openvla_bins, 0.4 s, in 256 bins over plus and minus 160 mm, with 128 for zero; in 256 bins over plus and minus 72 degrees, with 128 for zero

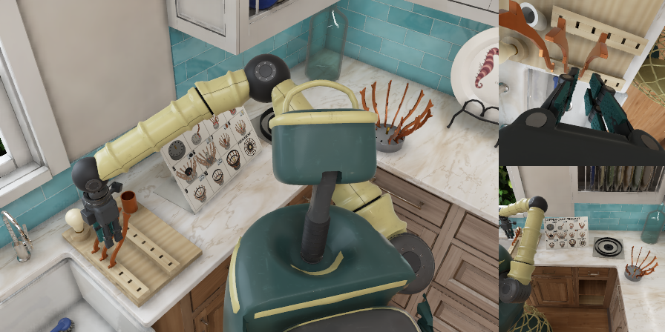R -384 192 1251, -1 74 67, 75 45 -48, 22. Base. Camera 1143, 1 -75 -66

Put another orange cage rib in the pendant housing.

136 128 138 127 128 128 50 128 128 128
